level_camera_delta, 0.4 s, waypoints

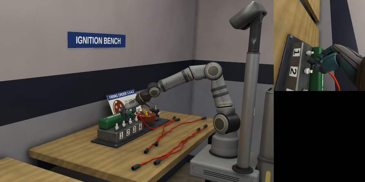R -42 413 1625, -22 87 45, -95 -8 -29, 13, tips 13 26 105, 18 50 106, 3 51 106. Base. Camera 556, 1 16 99, 100 -3 0

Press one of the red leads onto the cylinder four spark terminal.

R541480593547476514488t502521493i499484494m500493497 B500500500
